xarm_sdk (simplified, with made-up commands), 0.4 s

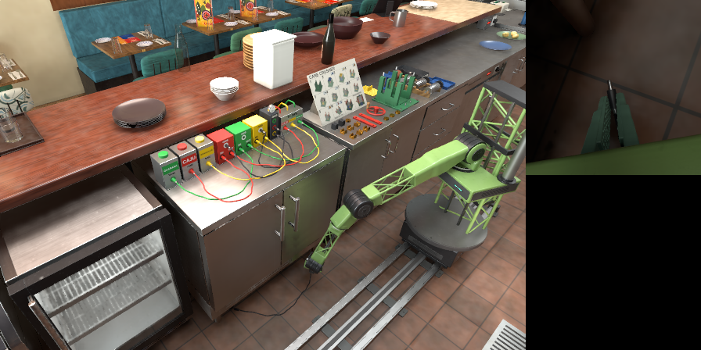R 891 -64 14, -21 -49 -85, -84 53 -10, 12. Base. Camera 1604 1234 1913, -22 -76 -61, -96 29 -1
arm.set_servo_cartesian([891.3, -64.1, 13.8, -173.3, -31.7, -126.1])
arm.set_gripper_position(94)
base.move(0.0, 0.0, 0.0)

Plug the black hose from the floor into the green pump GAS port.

arm.set_servo_cartesian([887.4, -35.7, 78.9, -177.2, -32.5, -113.3])
arm.set_gripper_position(1)
base.move(-0.1, 0.0, 0.0)
